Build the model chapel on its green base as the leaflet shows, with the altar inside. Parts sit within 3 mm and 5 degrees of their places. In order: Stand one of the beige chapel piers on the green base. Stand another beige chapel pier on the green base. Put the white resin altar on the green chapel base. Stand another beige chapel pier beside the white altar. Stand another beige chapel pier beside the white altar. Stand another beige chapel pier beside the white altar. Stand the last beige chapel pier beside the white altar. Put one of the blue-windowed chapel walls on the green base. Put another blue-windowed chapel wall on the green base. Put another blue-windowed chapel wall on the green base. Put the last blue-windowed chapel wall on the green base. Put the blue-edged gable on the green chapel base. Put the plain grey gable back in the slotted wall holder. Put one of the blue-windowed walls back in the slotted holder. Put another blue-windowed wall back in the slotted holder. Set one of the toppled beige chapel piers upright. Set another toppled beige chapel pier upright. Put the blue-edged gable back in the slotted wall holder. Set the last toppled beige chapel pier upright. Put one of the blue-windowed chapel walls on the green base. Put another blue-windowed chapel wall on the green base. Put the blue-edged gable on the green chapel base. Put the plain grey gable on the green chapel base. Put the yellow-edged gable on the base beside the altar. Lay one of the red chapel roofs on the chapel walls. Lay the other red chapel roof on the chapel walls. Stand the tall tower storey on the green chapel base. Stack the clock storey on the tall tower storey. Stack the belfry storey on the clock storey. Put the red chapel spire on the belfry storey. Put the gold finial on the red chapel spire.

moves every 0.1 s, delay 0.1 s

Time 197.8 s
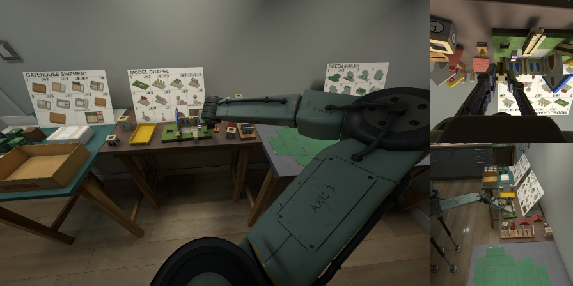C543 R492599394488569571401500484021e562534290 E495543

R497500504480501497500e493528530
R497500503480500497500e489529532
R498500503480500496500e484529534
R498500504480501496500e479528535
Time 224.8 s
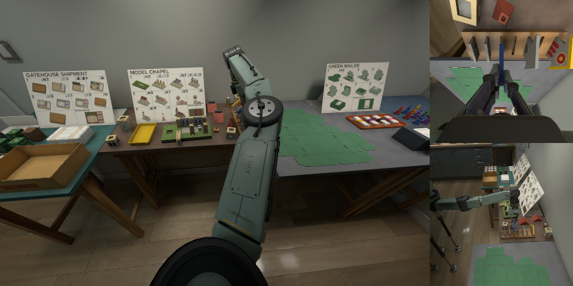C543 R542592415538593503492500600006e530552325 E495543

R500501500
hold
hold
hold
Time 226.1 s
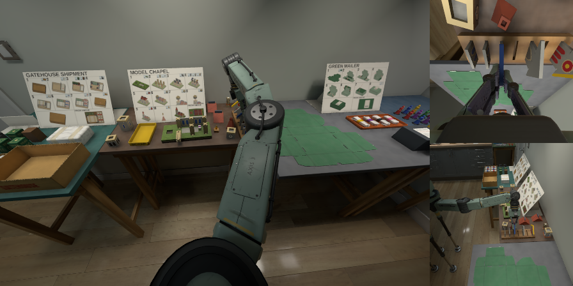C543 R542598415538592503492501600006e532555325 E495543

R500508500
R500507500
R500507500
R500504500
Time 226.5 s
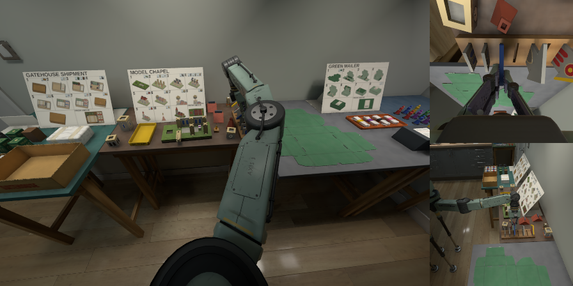C543 R542601415538592503491501600006e533555325 E495543

hold
hold
R501501500500500500511
hold
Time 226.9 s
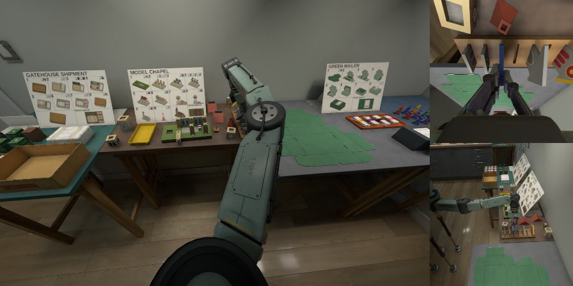C543 R542602415538592503492500600006e533556325 E495543

hold
hold
hold
hold
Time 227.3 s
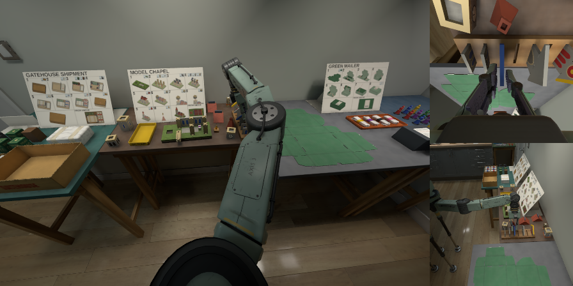C543 R542602415538592503492500600017e533556325 E495543

R499497500
R499491500
R499483499500500500521
R499475498
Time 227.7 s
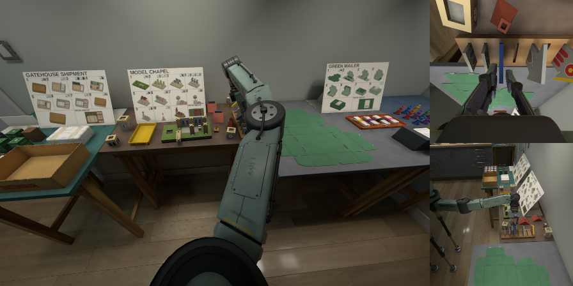C543 R542600415538592503491501600017e533555325 E495543

R494476495503497498500
R488486490506492495500
R483495483508488493500e537478472
R479500480509486493500e537485472
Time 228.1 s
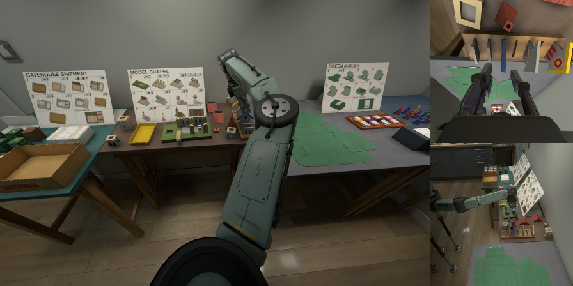C543 R539592412542590511484495599038e537550321 E495543

R476500478510485493500e534492474
R476500478510486493500e530503479
R476500479510486493500e525506483
R476501479510486492500e523511486
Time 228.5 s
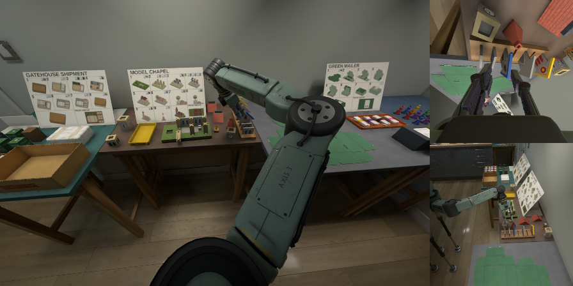C543 R529592403548582533463484592038e551545310 E495543

R476500478510485492500e520510487
R477499479510486492500
R476499479510486492500
R476500479509486492500e512506491
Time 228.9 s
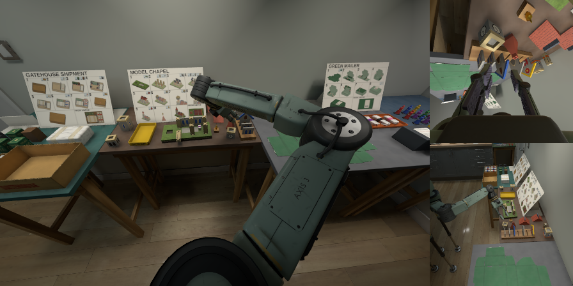C543 R519592394547569555443477579038e559548304 E495543

R476500480509486492500e512512494
R475501481510486492500e509509495
R475502482510486492500e505501495
R474503483510486492500e502498497
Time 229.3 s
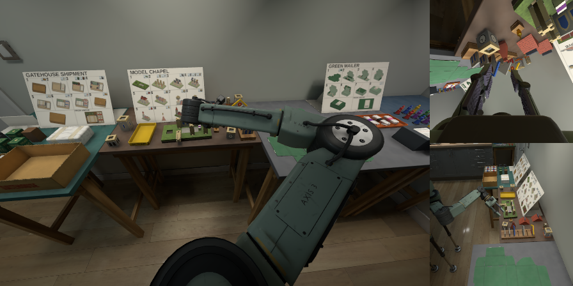C543 R509592386542554573425475562038e563551301 E495543

R473505484510486492500e500496499
R470508485510486492500
R466510486510486492500
R463512488510485492500
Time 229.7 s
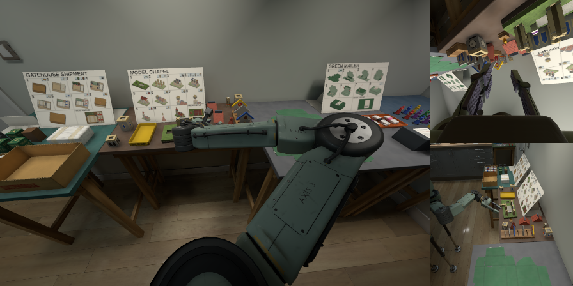C543 R497594379531538587412477542038e563550300 E495543

R462514490510485492500
R462516491510485492500
R461518492510486492500
R460518492510486492500
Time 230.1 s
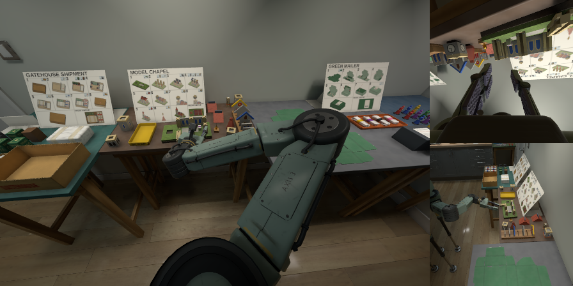C543 R481600375515522596403483519038e557552308 E495543

R462517493510486492500
R461518493510485492500
R465518494510486493500
R470519497509488494500
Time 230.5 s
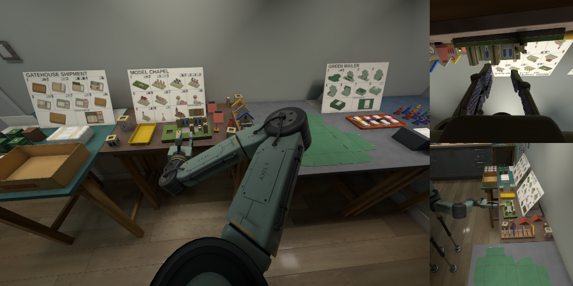C543 R465608372496507600400494497038e546556318 E495543

R478519500506491495500e491523511
R487519503e498526507
R494517504
R497512504500499500500
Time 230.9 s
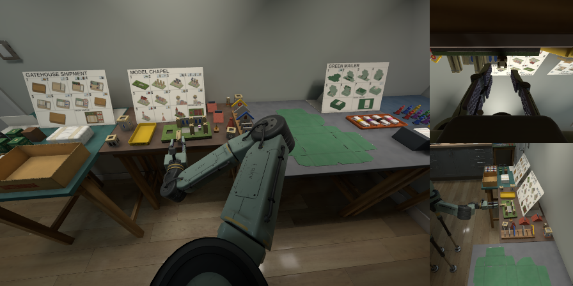C543 R457615372487500599401500487038e540565324 E495543

R500507503
R501504502
R500502501
R499502500
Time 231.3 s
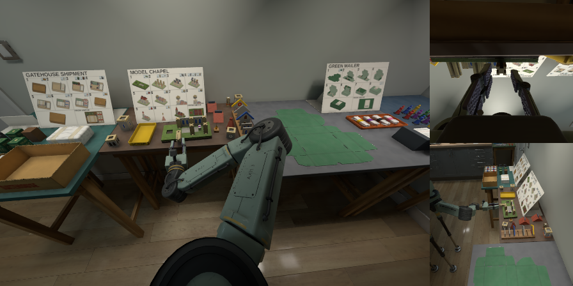C543 R457618374486500599401500486038e540568324 E495543

hold
hold
hold
R500500504
R499500509
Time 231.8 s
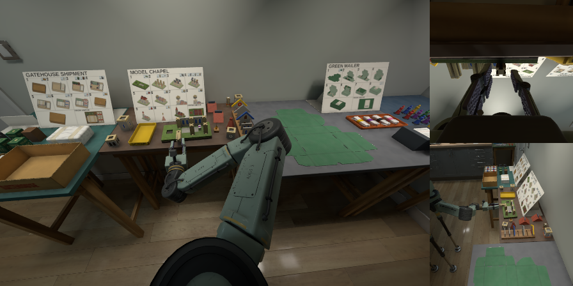C543 R456618374486500599401500486038e539568325 E495543

R499500513500501500500
R498500515
R498500514
R498500512
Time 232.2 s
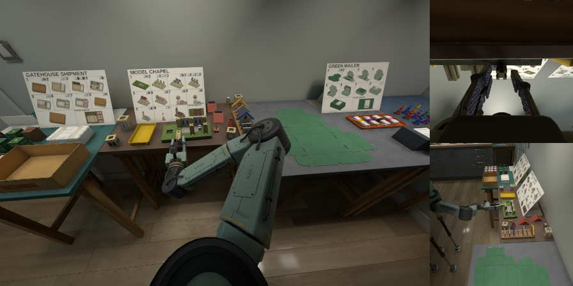C543 R456618378487500599401500487038e539568325 E495543

R499500507
R499500504
R500500501
hold
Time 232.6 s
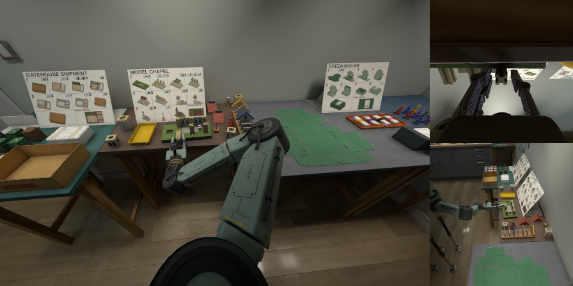C543 R456618382487500599401500487038e539568325 E495543

R500500500500500500462
R500500500
hold
hold
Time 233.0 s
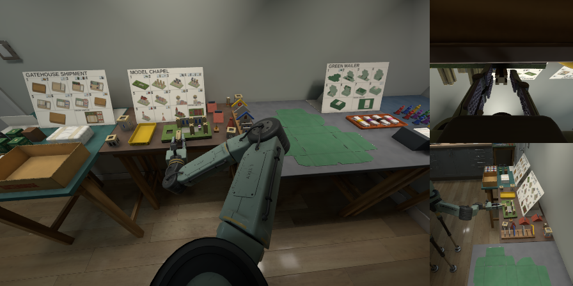C543 R456618382487500599401500487031e539568325 E495543

hold
hold
hold
hold
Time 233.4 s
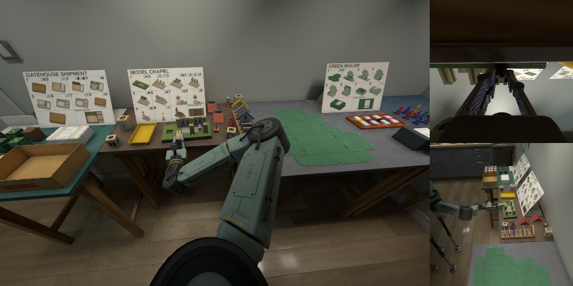C543 R456618382487500599401500487021e539568325 E495543

R500494499
R500488498
R500484499498500500500
R500484501495500499500
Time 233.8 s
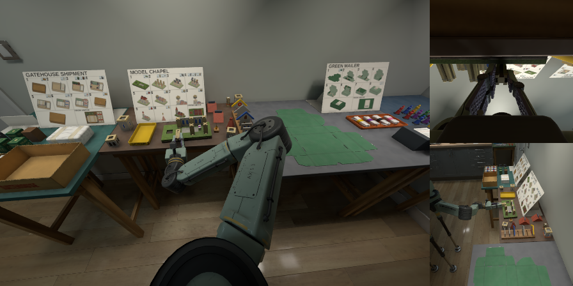C543 R455615381487500599401500487021e539566324 E495543

R500486503490500498500
R500488504485500498500
R500489505482500498500e514480486
R499489505481500497500e515486487
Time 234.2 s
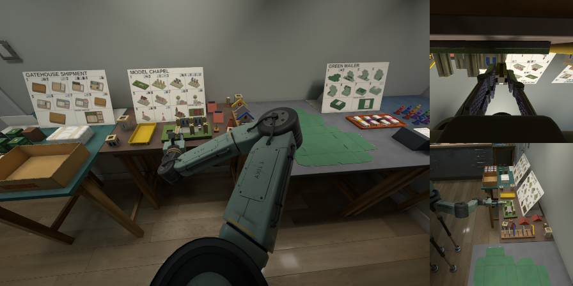C543 R456610383487517598401500487021e542558321 E495543

R499488506480500497500e514493489
R499487507480499498500e511493490
R499488507480499498500e510499493
R499488507481500497500e503497497
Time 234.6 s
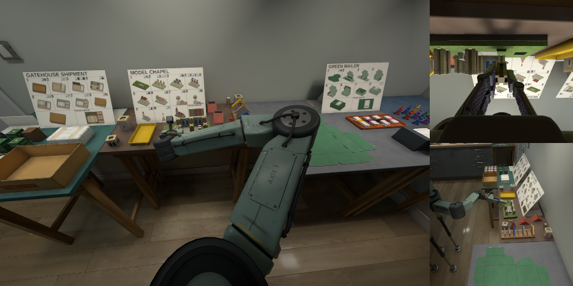C543 R455605385488544589401500487021e548554316 E495543

R499490507480500497500
R498491507481500497500e494496503
R499493507481500498500e492507508
R499497506480500498500e488506510
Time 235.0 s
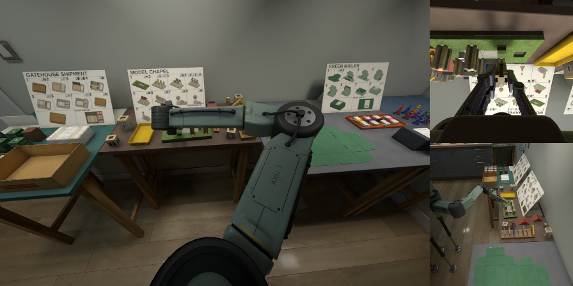C543 R455601388490567574401500486021e547552316 E495543

R500498505480500497500
R499498503481500497500
R499499503481500497500
R499499504481500497500
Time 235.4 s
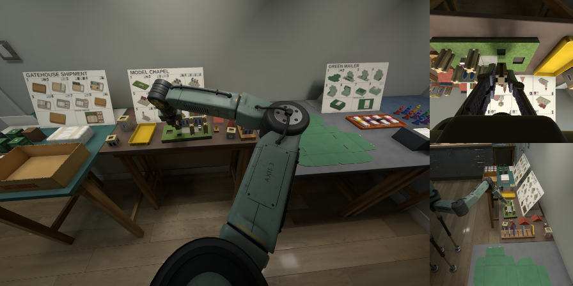C543 R454600390493585552401500486021e542553320 E495543

R499499505481500497500
R499500505481500497500
R499500506481500497500
R499500506482500497500
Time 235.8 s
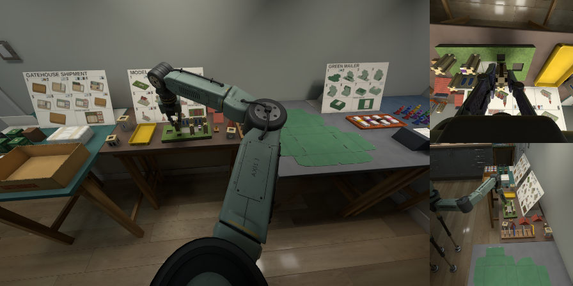C543 R454600392496597525401500486021e531554325 E495543

R499500504485500497500e470500509
R499500503488500498500e475495505
R500499502492500499500
R500500501494500499500
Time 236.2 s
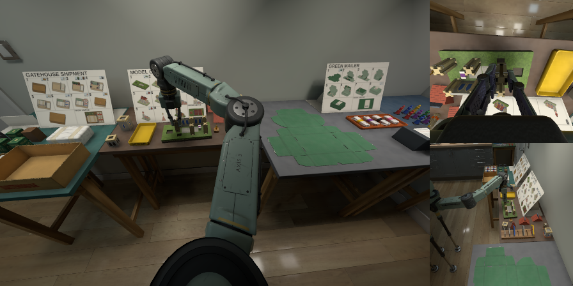C543 R454600394499600505401500486021e519554329 E495543

R500502501
R500502502498500499500
R500502501
R500503500
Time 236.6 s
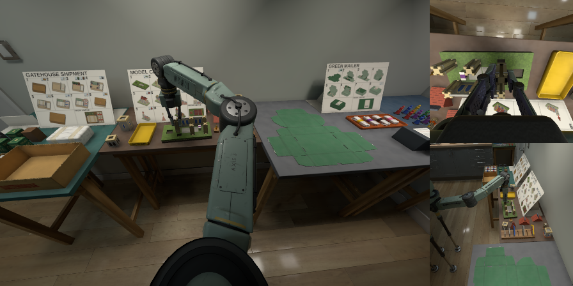C543 R454600394500600500401500486021e515555330 E495543

hold
hold
R500500500
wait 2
R500503500
R500507500
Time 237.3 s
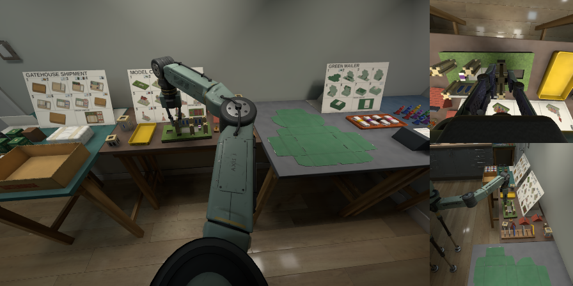C543 R454601394500600500401500486021e515555330 E495543

R500509500
R500509499499500500500
R500508499
R500507500
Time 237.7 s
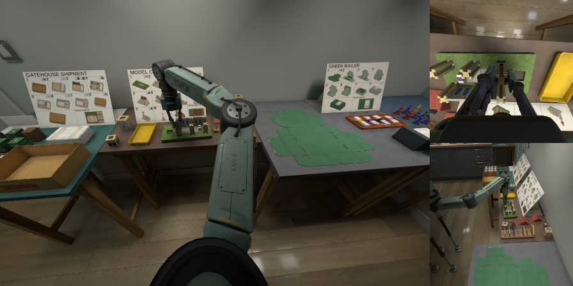C543 R454604394500600500401500486021e516557330 E495543

R500505500e502499499
R500504500
R500505500
R500507500
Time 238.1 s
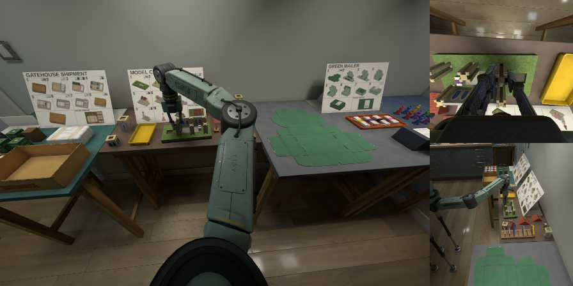C543 R454607394500600499401500486021e516558331 E495543

R500505500
hold
hold
R500501500500500500510
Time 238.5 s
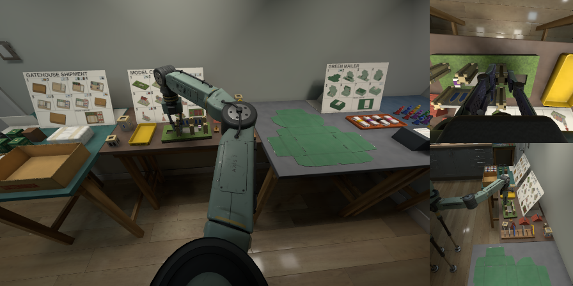C543 R454608394500600500401500486021e517559331 E495543

hold
hold
hold
R500496500
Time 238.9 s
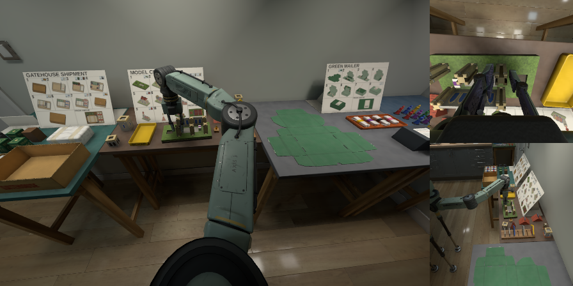C543 R454609394501600500401500486031e517559331 E495543

R500490500
R500481500
R500470500
R507469500500504500487e499484495
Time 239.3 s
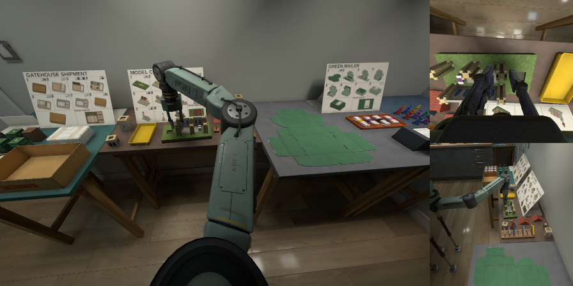C543 R454603394500600500401500486031e516557330 E495543

R519476500500511500500e510485493
R532489501500517500500e521492493
R537497502500519500500e526496492
R540501502500520500500e528498491
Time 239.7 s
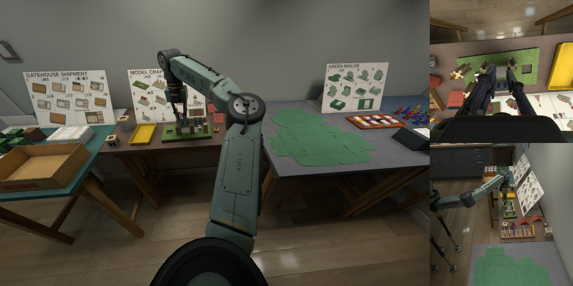C543 R463595394500600500400500503018e519552328 E495543

R541502501499520500500e527499491
R540502501499520500500e525498490
R538502501500520500500
R538502501500520500500
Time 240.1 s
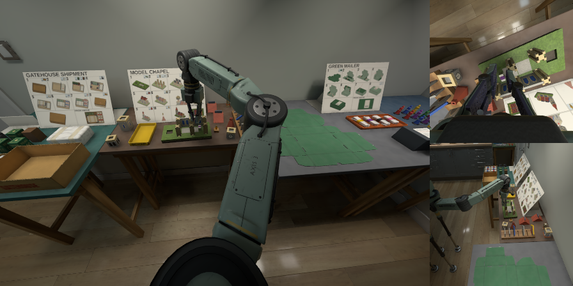C543 R479595395500600499405500531018e531551324 E495543

R539502501500520500500
R540502502500520500500e520498489
R539502501500520499500e519497488
R540502501500520499500e518498489
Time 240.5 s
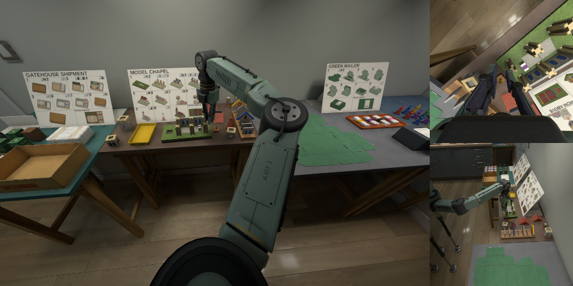C543 R495596395500600500418500557018e540551319 E495543

R539502501500520500500e518500489
R540502501500521500500e516500490
R538502501500520500500e514500490
R538502501500520500500e513499491
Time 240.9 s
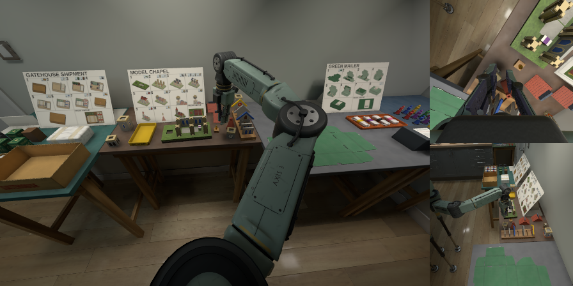C543 R510597396500600500435500576018e548551315 E495543

R539502502500520500500e512500491
R540502501500520499500e511500492
R539502501500520499500e510501492
R538502501500520500500e509501493
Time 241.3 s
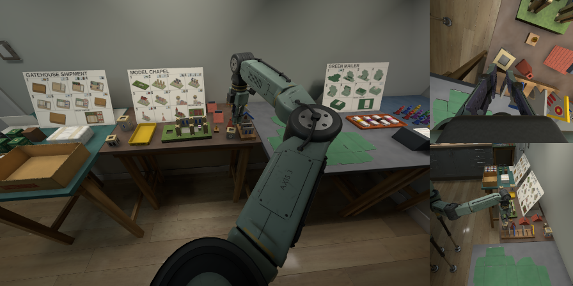C543 R528598396500600500463500593018e553551311 E495543

R538504501500519500500e508502494
R532505501500516500500
R521506501500512500500
R510507501500507499500
